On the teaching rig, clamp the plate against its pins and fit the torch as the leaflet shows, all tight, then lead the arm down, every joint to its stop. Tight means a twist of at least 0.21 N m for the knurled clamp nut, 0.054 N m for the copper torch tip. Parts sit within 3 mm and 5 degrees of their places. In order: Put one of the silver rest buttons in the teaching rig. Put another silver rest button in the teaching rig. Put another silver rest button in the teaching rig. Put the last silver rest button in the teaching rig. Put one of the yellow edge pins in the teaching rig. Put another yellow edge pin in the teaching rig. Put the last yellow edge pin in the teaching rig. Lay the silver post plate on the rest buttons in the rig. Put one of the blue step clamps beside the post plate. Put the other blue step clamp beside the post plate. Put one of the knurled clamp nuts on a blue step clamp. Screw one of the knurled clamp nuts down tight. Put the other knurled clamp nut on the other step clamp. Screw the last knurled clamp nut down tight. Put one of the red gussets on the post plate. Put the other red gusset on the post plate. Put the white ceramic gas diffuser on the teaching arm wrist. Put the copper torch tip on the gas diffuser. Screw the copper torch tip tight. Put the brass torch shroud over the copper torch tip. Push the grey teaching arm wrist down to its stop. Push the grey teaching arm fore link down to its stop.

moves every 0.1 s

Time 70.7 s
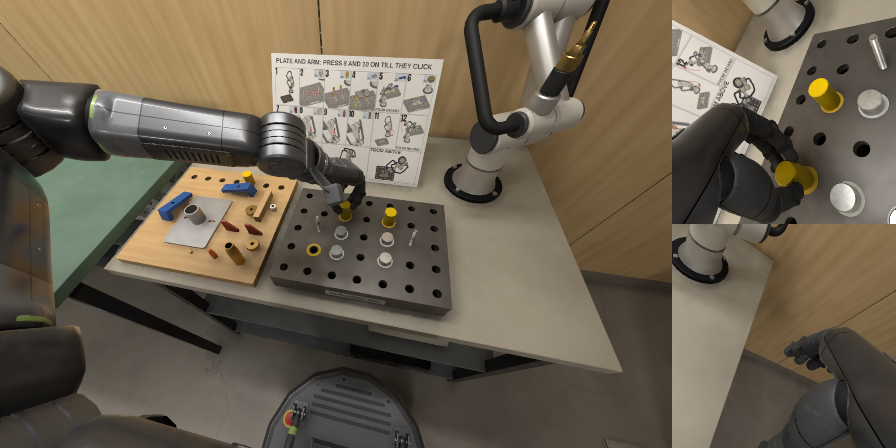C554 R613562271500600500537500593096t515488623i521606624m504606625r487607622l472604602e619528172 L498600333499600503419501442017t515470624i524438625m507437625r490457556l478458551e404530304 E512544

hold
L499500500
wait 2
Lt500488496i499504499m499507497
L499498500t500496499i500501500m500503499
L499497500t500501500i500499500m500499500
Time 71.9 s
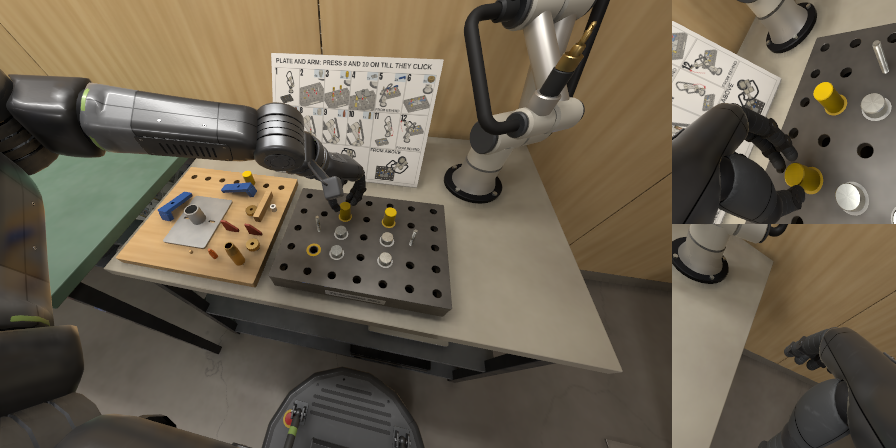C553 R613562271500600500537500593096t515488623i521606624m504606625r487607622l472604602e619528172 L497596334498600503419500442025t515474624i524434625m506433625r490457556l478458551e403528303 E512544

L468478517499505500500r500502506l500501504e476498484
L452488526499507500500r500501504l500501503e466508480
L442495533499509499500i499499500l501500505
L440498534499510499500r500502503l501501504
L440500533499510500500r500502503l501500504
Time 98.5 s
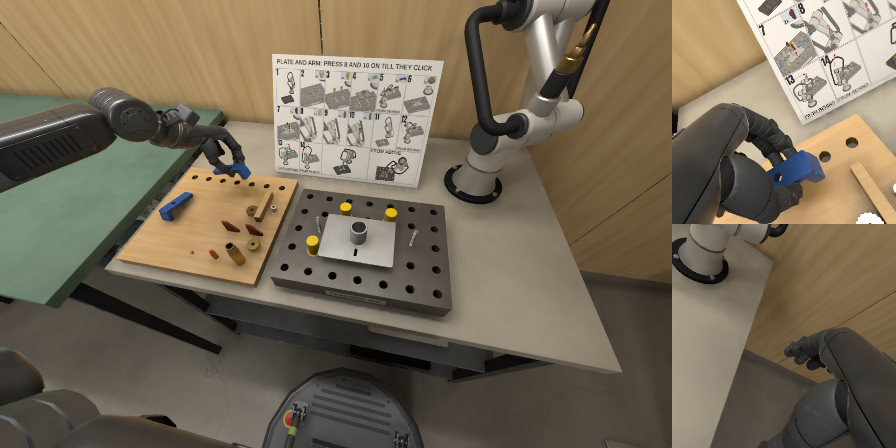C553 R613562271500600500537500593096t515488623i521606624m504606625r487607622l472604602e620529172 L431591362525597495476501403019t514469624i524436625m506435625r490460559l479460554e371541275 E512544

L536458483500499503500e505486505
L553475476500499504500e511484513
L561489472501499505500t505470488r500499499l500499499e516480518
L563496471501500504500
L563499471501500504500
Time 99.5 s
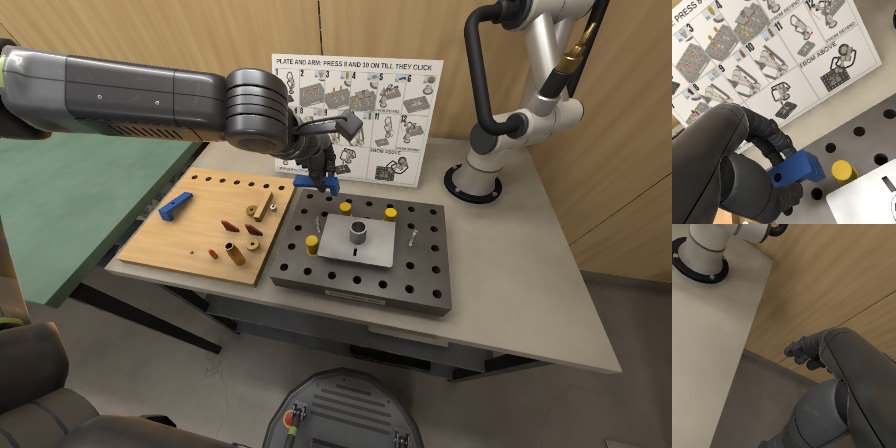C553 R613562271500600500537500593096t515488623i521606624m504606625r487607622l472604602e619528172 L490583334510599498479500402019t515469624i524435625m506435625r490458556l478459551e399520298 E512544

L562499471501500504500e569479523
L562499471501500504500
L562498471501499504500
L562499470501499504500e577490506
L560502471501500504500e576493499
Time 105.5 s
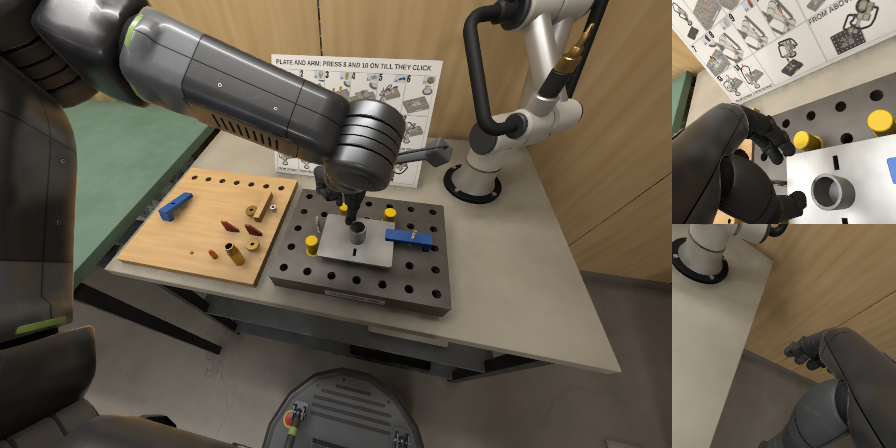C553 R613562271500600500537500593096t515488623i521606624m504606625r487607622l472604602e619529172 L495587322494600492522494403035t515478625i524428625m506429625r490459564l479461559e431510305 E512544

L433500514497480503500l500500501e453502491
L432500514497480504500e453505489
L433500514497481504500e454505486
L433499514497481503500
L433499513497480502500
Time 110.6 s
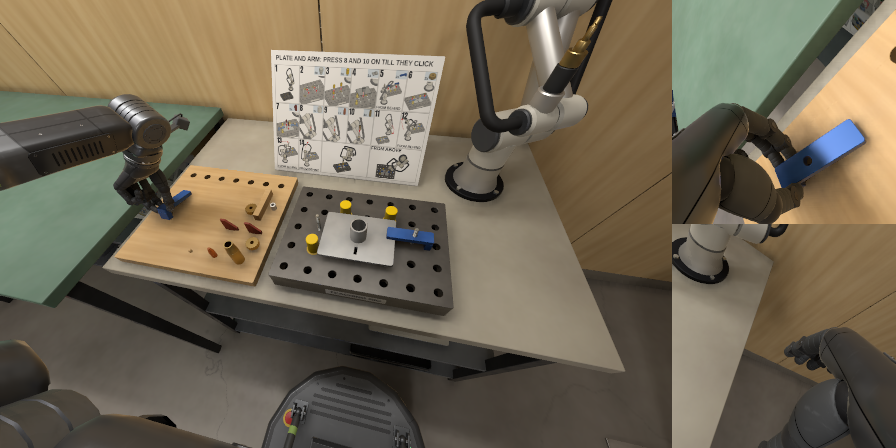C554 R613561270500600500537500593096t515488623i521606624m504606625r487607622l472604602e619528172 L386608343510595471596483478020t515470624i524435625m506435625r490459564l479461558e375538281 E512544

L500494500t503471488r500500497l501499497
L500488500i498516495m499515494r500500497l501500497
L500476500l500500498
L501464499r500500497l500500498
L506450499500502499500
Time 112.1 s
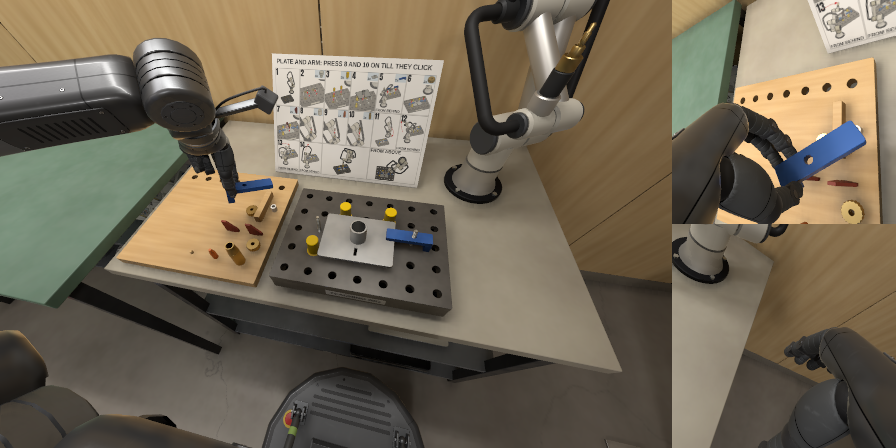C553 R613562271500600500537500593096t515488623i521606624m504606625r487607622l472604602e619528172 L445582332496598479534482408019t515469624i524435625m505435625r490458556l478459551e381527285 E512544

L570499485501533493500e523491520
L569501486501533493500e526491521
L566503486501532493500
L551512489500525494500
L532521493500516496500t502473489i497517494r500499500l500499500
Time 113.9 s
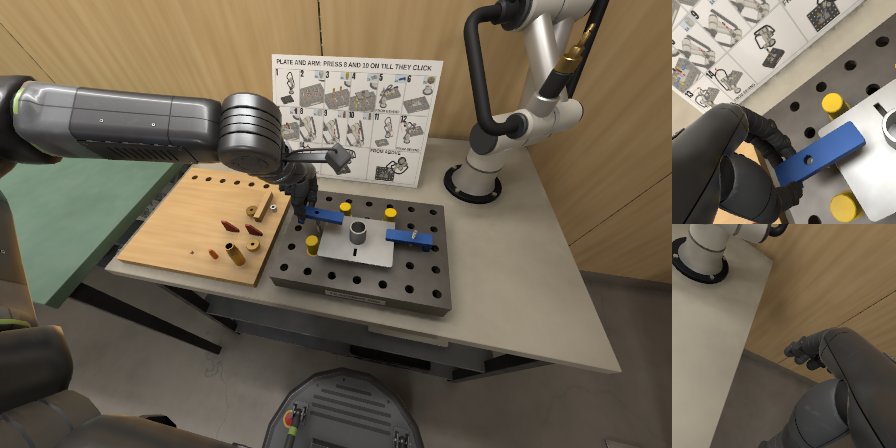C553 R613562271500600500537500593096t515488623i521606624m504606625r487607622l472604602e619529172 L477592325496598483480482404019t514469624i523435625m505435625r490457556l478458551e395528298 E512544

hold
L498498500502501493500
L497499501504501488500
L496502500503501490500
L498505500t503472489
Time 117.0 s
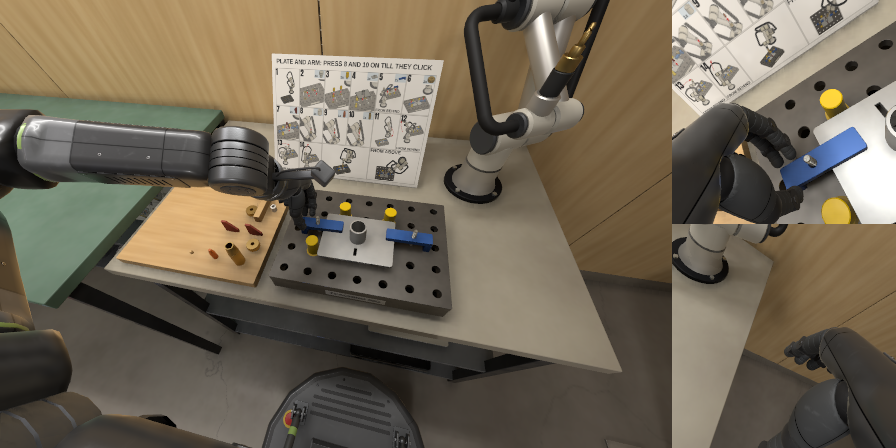C553 R613562271500600500537500593096t515488623i521606624m504606625r487607622l472604602e619528172 L476597325508599486481488403026t514474624i523432625m505432625r490457556l478458551e390534296 E512544

L490467505501499501500i500493500r500501504l500501502
L472471514503497502500t501506500m501495500r500502507l500501504
L453481523505496503500l500501503
L441491528506495504500r499499503l501503504
L437499530506494504500r500500502l501502503e470514468
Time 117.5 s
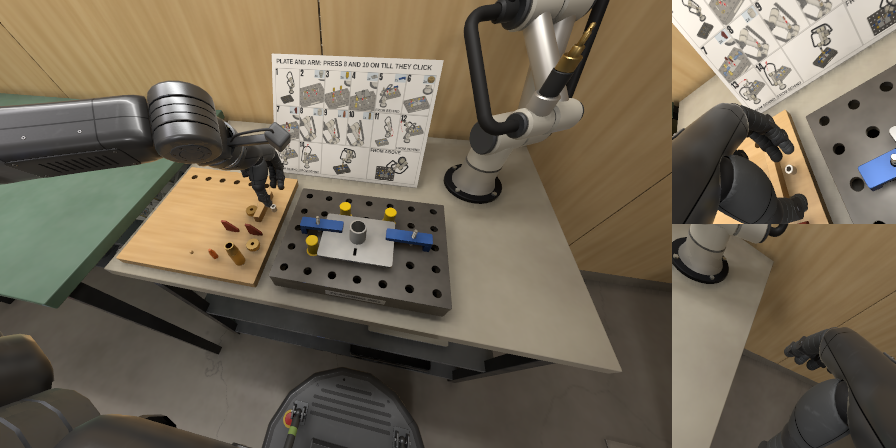C553 R613562271500600500537500593096t515488623i521606624m504606625r487607622l472604602e619528172 L457587335504600494488494401040t515481624i523426625m506426625r490458563l478461556e380533286 E512544

L441511529506494504500r500500502l501501503e475515472
L449523526505495504500
L467534515503497503500r500501501
L485539507r500501501l500499501
L497533501
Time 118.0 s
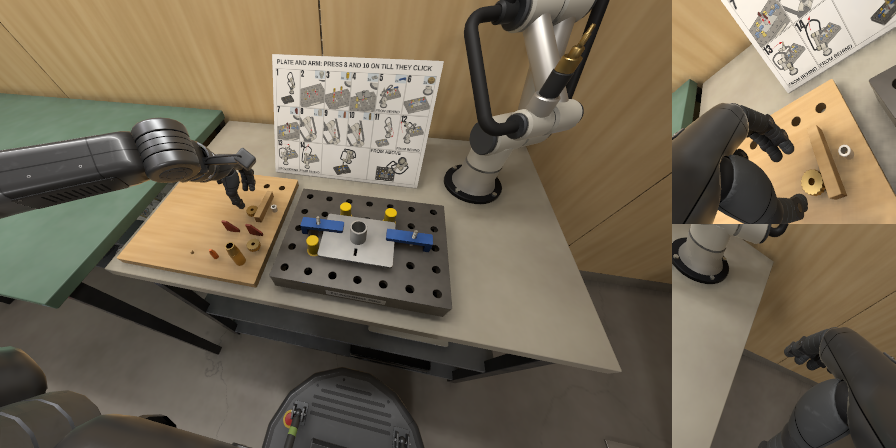C553 R613562271500600500537500593096t515488623i521606624m504606625r487607622l472604602e620529172 L439601344500600499493499400040t515481624i523426625m506426625r490460566l479461559e372541277 E512544

L501522500
L501511499
hold
hold
hold
L500503500
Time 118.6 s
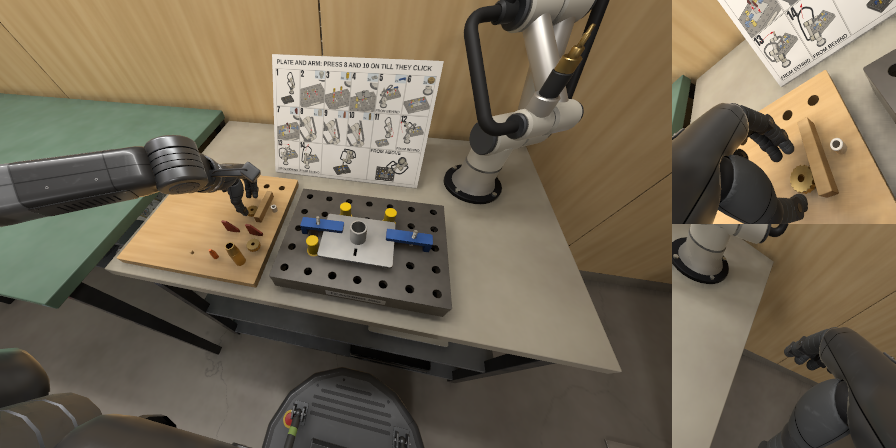C553 R613562271500600500537500593096t515488623i521606624m504606625r487607622l472604602e619529172 L439606344500600500494500400040t515481624i523426625m506426625r490460566l479461559e372543278 E512544

L500508500
L500514500501500500500
L500517500
L500514500
L500508500
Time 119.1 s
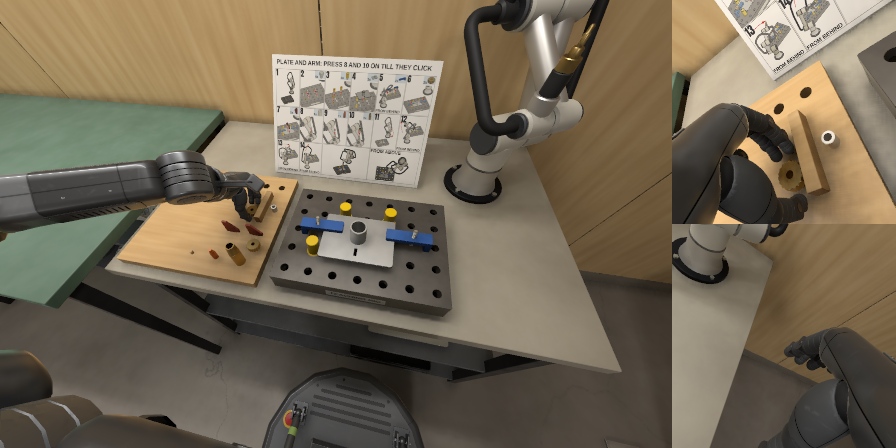C553 R613562271500600500537500593096t515488623i521606624m504606625r487607622l472604602e619529172 L439612344500600500494500400040t515481624i523426625m506426625r490460566l479461559e372545279 E512544

L500503500
hold
hold
hold
Lt500494500i500505500m500505500
hold
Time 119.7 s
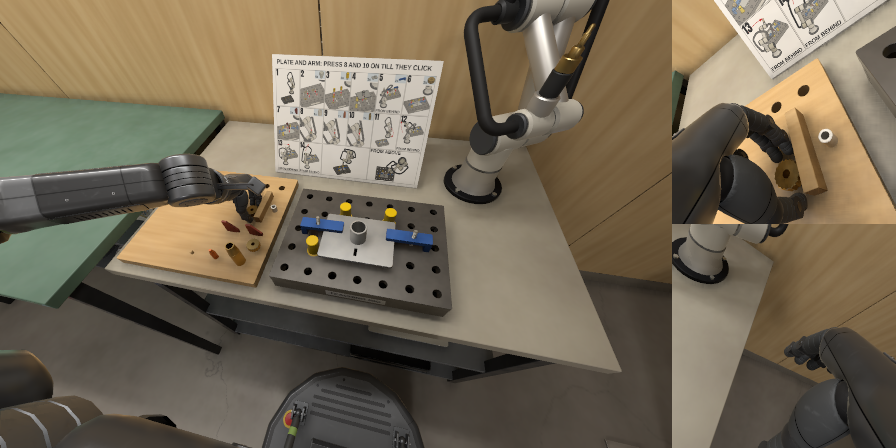C553 R613562271500600500537500593096t515488623i521606624m504606625r487607622l472604602e619529172 L439613344500600501494501400035t515478625i523428625m506428625r490460566l479461559e372545279 E512544

Li500505500m500505500
Lt500495500i500505500m500505500
Lt500496500i500505500m500505500
Lt500495500i500505500m500505500
Lt500499500i500501500m500501500
Lt501491498i500504499m500504498r500500499l500500499
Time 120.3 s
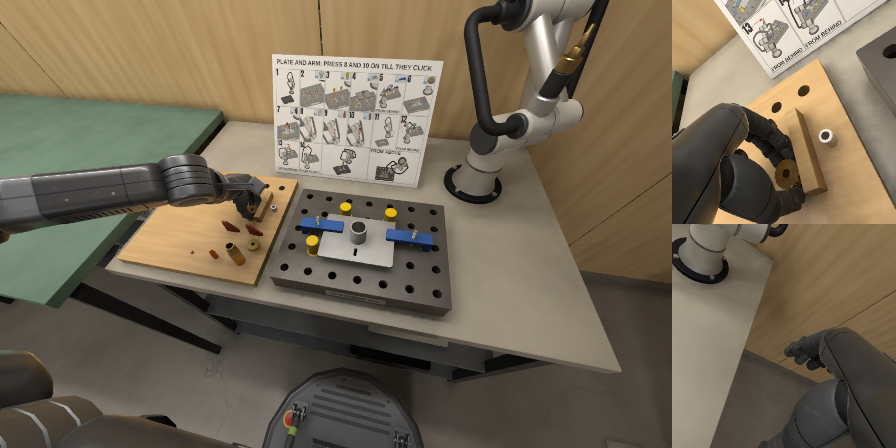C553 R613562271500600500537500593096t515488623i521606624m504606625r487607622l472604602e619529172 L439613344500600501494501400025t515474625i524434626m506434626r490460566l479461559e372545279 E512544

Lt502483495i499507498m500507497r500500497l500500497
Lt502477493i499510497m499510496l501500497
L500497500t502479493r500500497e500496500
L500492500t502479493i498512496m500511495r500500497l501499498e501495500
L500483500m500511496l501499498e498494497
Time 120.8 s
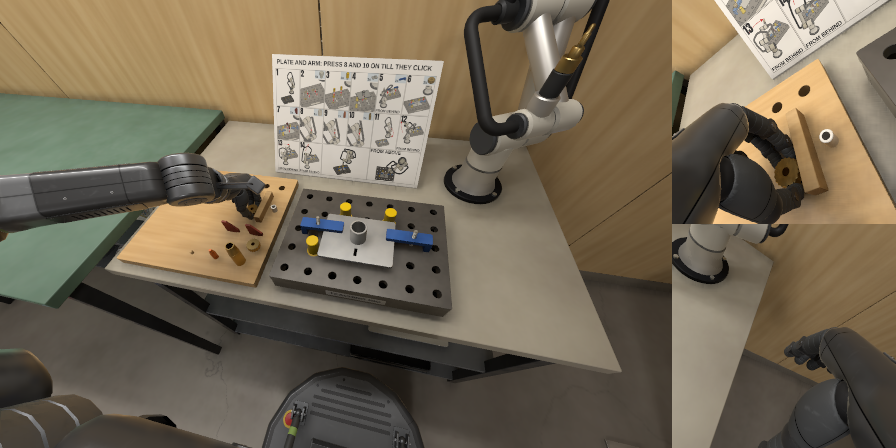C553 R613562271500600500537500593096t515488623i521606624m504606625r487607622l472604602e619529172 L439612344500600500494500400021t515471624i524434625m506434625r490460562l479461556e372544279 E512544

L500473500r500500497l500500498e497493495
L502461499500498500500r500500497l500500498e499490497
L505448498500496500500e501485500
L518450492499487500500t501479493i499511497r500499498l500499498e512478513
L536462484499474500500
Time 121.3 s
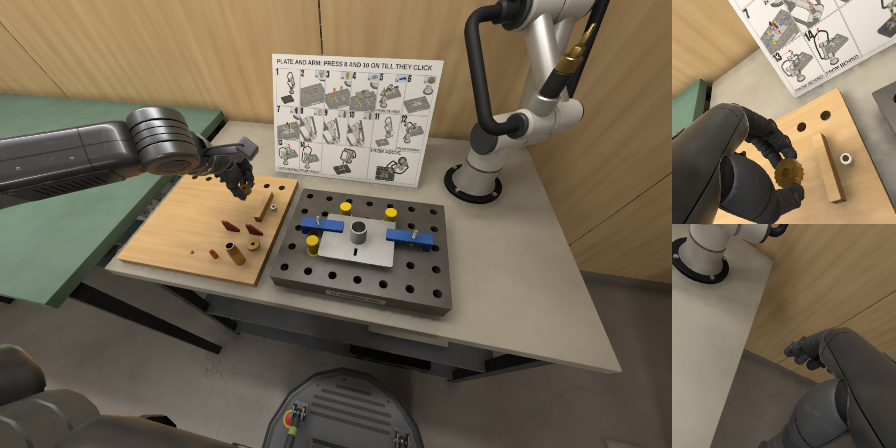C553 R613562271500600500537500593096t515488623i521606624m504606625r487607622l472604602e620529172 L442592343500600500502500400021t515471624i524435625m506435625r490460558l479460553e373537279 E512544

L552477478500463500500
L559490475500458501500r499499499l500499499e576467561
L561498474500456501500e589469556
L561500473499456500500e600463541
L555502475500460500500r500499499e594463523
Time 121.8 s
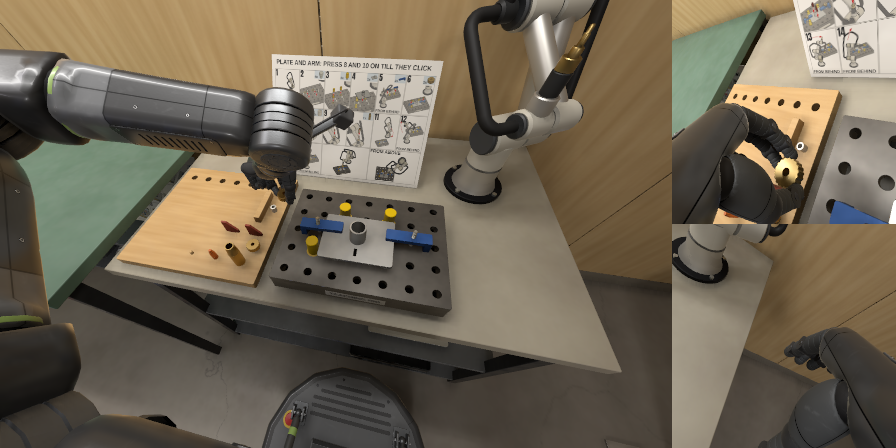C553 R613562271500600500537500593096t515488623i521606624m504606625r487607622l472604602e619528172 L470587330501600500565500424021t515471624i524435625m506435625r490459557l478458551e410521304 E512544

L543505479500467501500e580470509
L528509486500477500500e555482502
L513511493e529492500
L502510498e511498500
Le504500500
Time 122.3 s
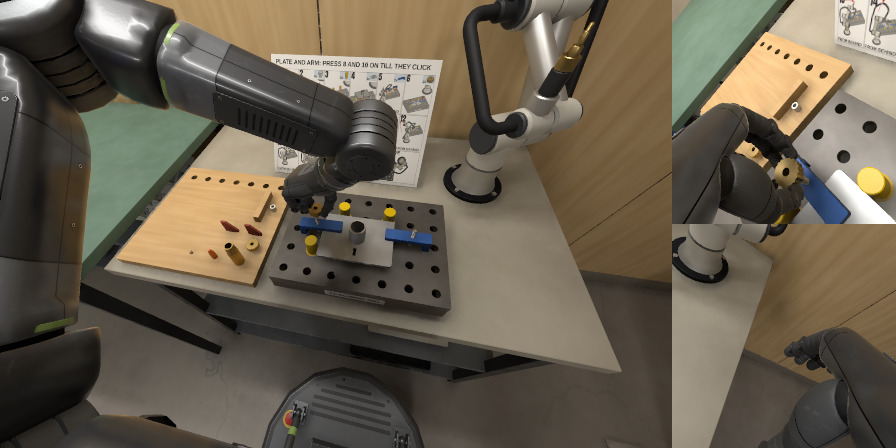C553 R613562271500600500537500593096t515488623i521606624m504606625r487607622l472604602e619528172 L483591325500600501587500451021t515471624i524435625m506435625r490458556l478458551e434512306 E512544

L499501500500500500500
hold
hold
L499501498500500501500
L499503497
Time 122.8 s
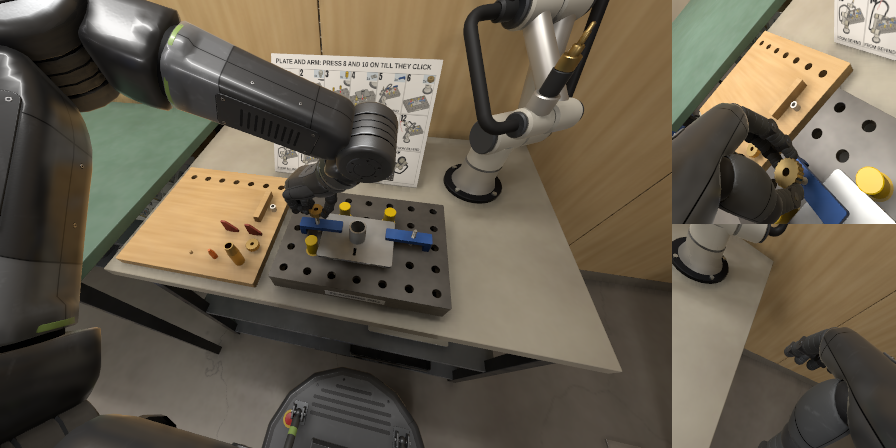C553 R613562271500600500537500593096t515488623i521606624m504606625r487607622l472604602e619528172 L483591325500600501587500451021t515471624i524435625m506435625r490458556l478458551e434512306 E512544

L500503498500500501500
L500503499
L499504500
L498506499
L499507499
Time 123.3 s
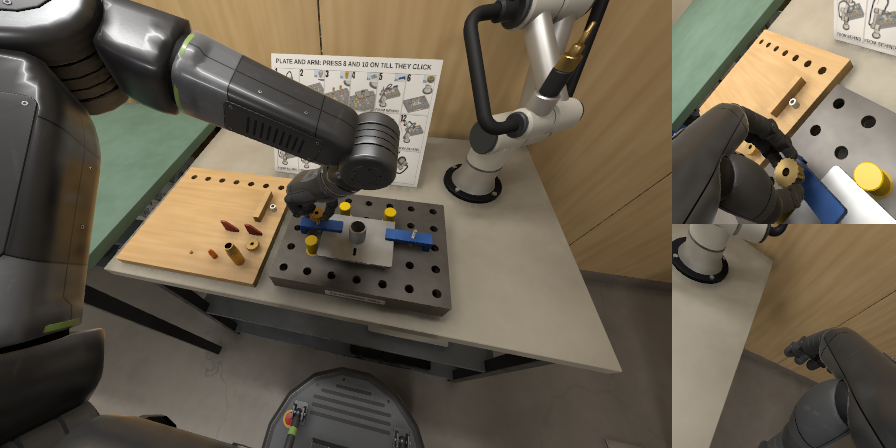C553 R613562271500600500537500593096t515488623i521606624m504606625r487607622l472604602e619528172 L483594324499600501587502451021t515471624i524435625m506435625r490458556l478458551e436513307 E512544

L499507499
L499505500
L499502500501503500500
L500500499501515500500
L499499499500528500500e486494496
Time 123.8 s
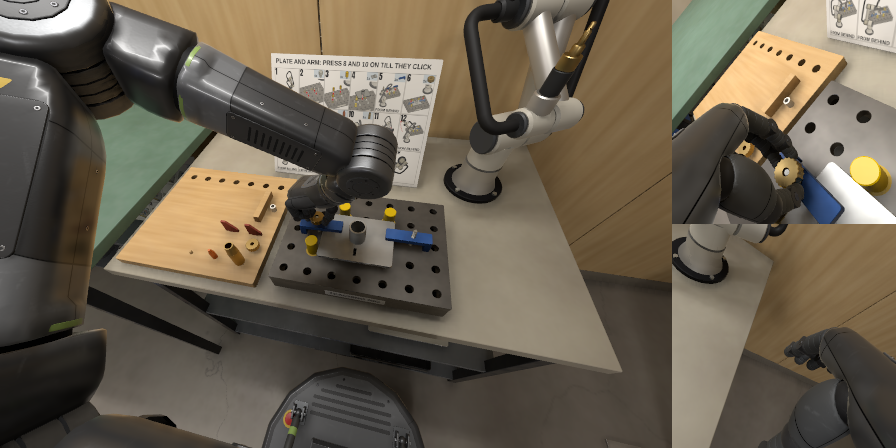C553 R613562271500600500537500593096t515488623i521606624m504606625r487607622l472604602e619528172 L483597324498600501583502444021t515471624i524435625m506435625r490458556l478458551e435514307 E512544

L499499499500535499500
L499499499500535499500i498512496r500499499
L499499499500523500500e484497496
hold
hold
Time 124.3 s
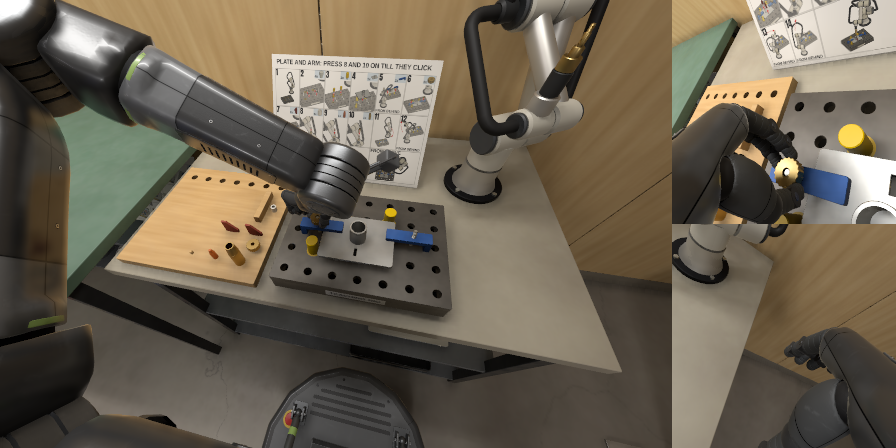C553 R613562271500600500537500593096t515488623i521606624m504606625r487607622l472604602e619529172 L483597324499600502551502414021t515471624i524435625m506435625r490457556l478458551e427513305 E512544

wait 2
Lt500490497i499506498m500506498
Lt500499500i500501500m500501500
Lt500501500i500499500m500499500
Lt500501500i500498500m500498500
Lt500502500i500498500m500498500
Lt500502500i500498500m500498500
Lt500507500i500493500m500493500r500501504l500501503
Li500494500m500494499
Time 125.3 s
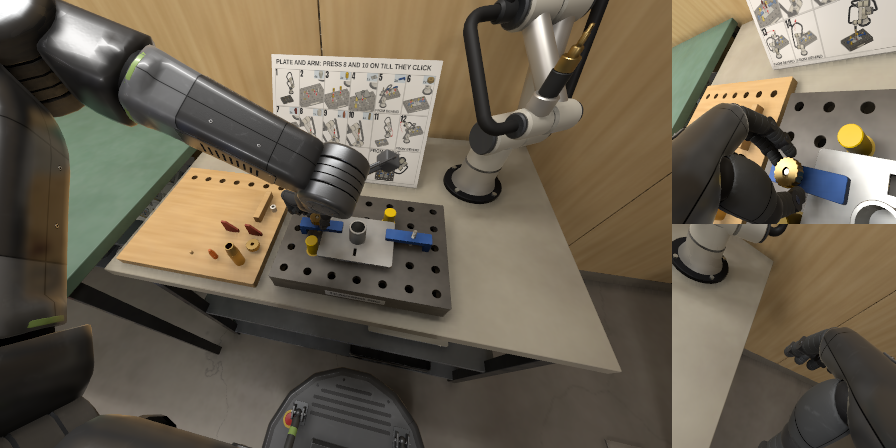C553 R613562271500600500537500593096t515488623i521606624m504606625r487607622l472604602e619529172 L483597324499600502551502414031t515475624i524430626m506430626r490457556l478459552e427513305 E512544

Lr500502507l501502506
hold
Lt500501500i499500500m501500500r500500503l500500503
Lr500500502l500500502
L498499503502500501500r500500502l500500502
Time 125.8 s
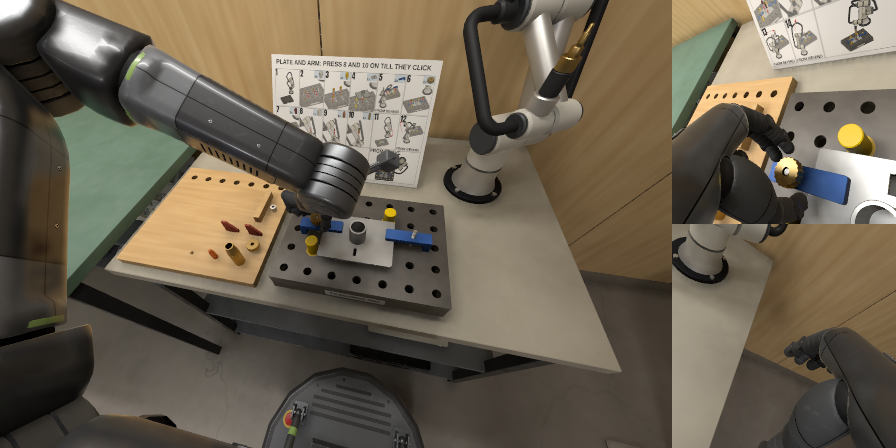C553 R613562271500600500537500593096t515488623i521606624m504606625r487607622l472604602e619529172 L483597324499600502551502414040t515480624i523426626m507426625r490459564l478460558e427513305 E512544

L496498508506501503500
L492497509507501504500r500500502
L488498504r500501501
L485499502
L484500504t498494500
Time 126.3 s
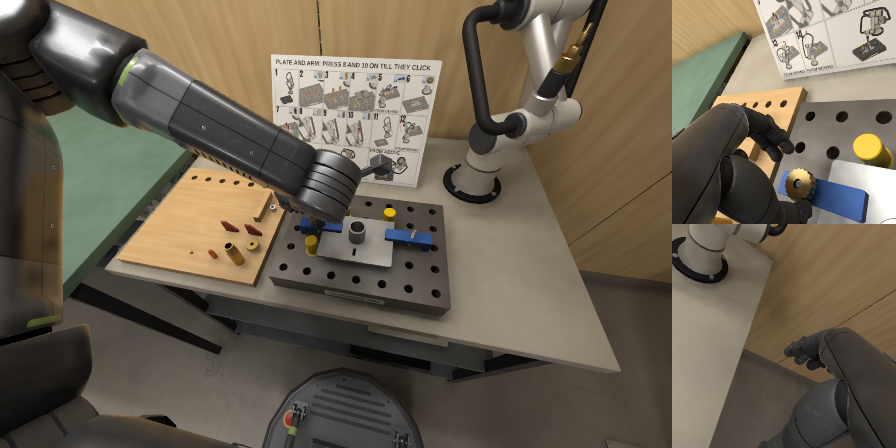C553 R613562271500600500537500593096t515488623i521606624m504606625r487607622l472604602e619529173 L479596327495600508550510414046t516487625i523426626m507426625r490460566l479461559e426512305 E512544

L487500508t498492499
L492500513t499489499e496499498
L499499515t502488499
L505499515t505488499
L511499513t509489500
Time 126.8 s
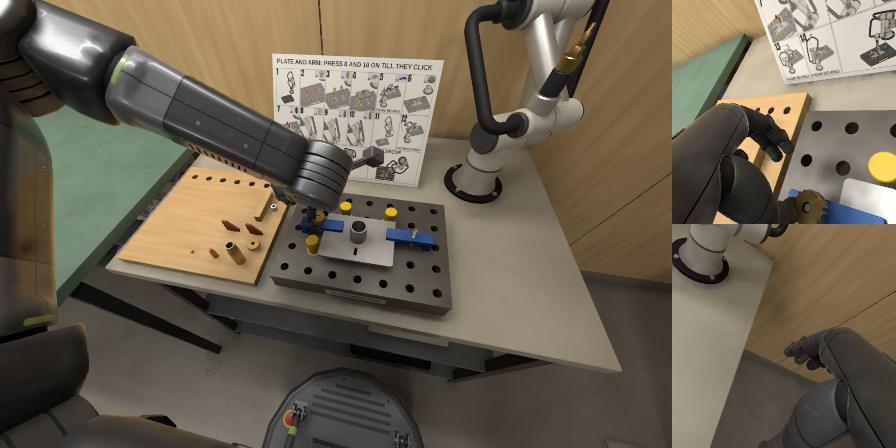C553 R613562271500600500537500593096t515488623i521606624m504606625r487607622l472604602e619528173 L477596332494600508550510414037t506478623i523426626m507426625r490460566l479461559e424512305 E512544

L514500508t511493500
L517499503t514498501
L515499496500499500500t511505502
L510500491t506508502
L504500488t501508501
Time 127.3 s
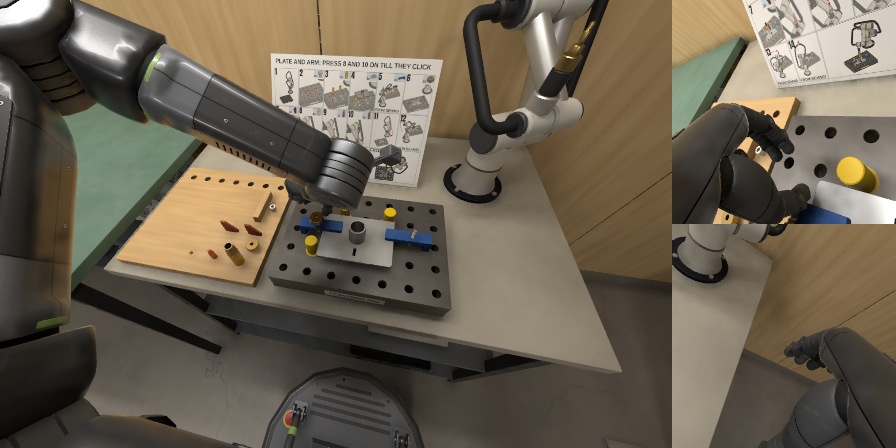C553 R613562271500600500537500593096t515488623i521606624m504606625r487607622l472604602e619528172 L483596331494599508550510414035t521476624i523426626m507426625r490460566l479461559e429512306 E512544

L498499488t496506500
L493499488t494504500
L489499490t493503500
L486500492t492502500
L484500497t491499500e489498497
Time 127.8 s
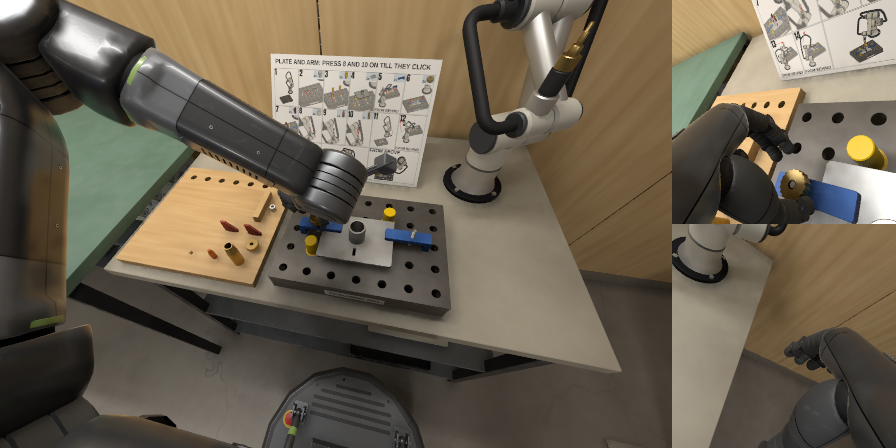C553 R613562271500600500537500593096t515488623i521606624m504606625r487607622l472604602e619528172 L480596326495599509550510414045t518486625i523426626m507426625r490460566l479461559e427512305 E512544

L484500503t492495499e489496496
L487499509t494493499e490498497
L492499513t497491499
L499499514t501491499
L505500514t504492500
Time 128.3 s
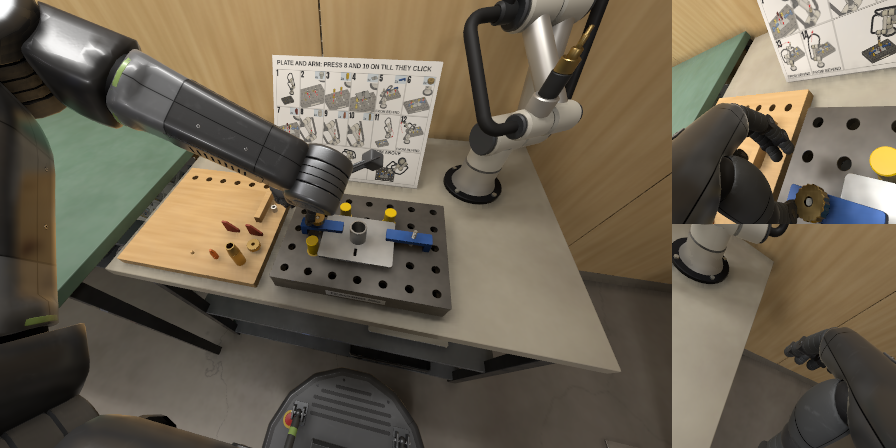C553 R613562271500600500537500593096t515488623i521606624m504606625r487607622l472604602e619529173 L476597330494600508550510414042t506483624i523426626m507426625r490460566l479461559e424512305 E512544

L510499512t508493500
L514499509t511494501
L517500503t513498501
L516501497t513505502
L512501491t512511503
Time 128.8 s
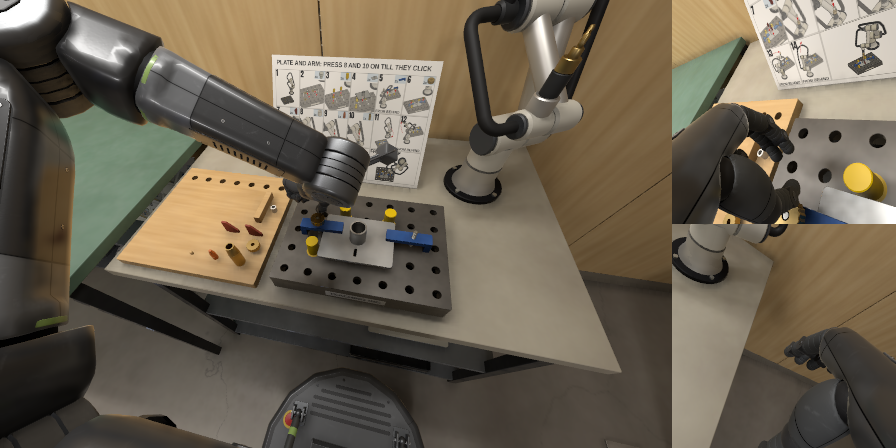C553 R613562271500600500537500593096t515488623i521606624m504606625r487607622l472604602e619529172 L483597333495599508550510414027t516468622i523426626m507426625r490460566l479461559e428513306 E512544

L506501487t508515503
L499500485t503514502
L493499487t498507500
L489499491t494501500e493496497
L487500494t493498500e491497497
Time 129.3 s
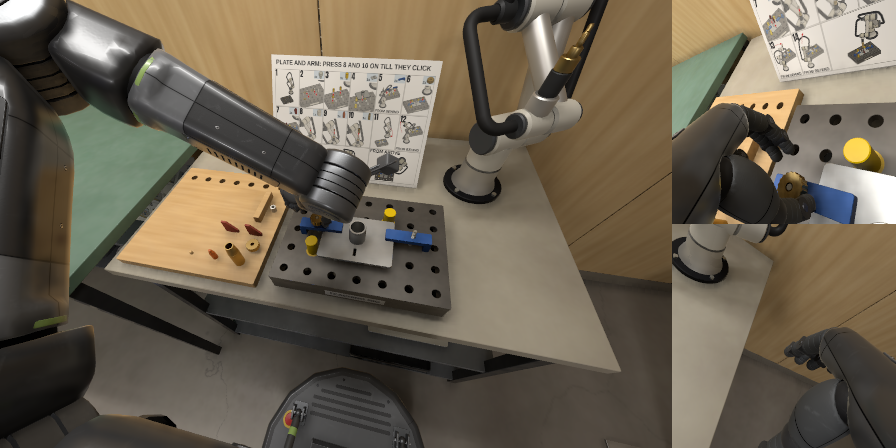C553 R613562271500600500537500593096t515488623i521606624m504606625r487607622l472604602e619528172 L481597327495599509550510414044t521485625i523426626m507426625r490460566l479461559e429512306 E512544

L485500498t492496500e488498497
L485500503t492494499e488498497
L487500509t494491499
L492500513t497489499
L499499515t501489499
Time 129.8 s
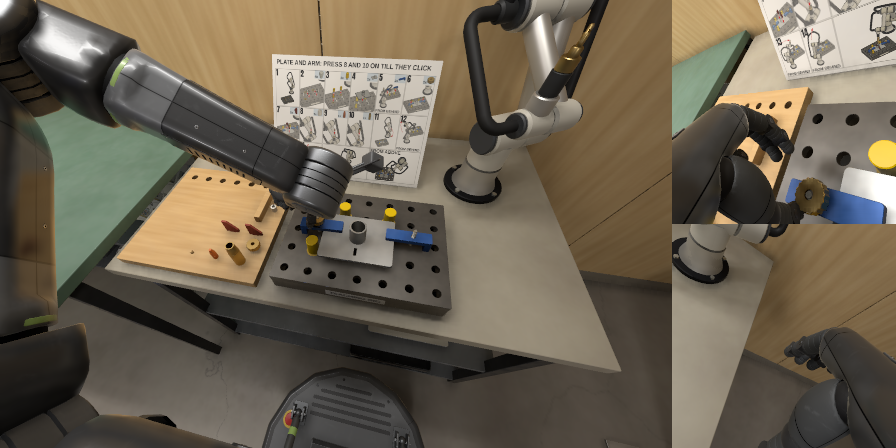C553 R613562271500600500537500593096t515488623i521606624m504606625r487607622l472604602e619529173 L476597330495600508550510414043t508484624i523426626m507426625r490460566l479461559e424512305 E512544

L505499514t504490499
L510499512t507493499
L514499508t510496500
L516500503t511501501
L515500496t511507502
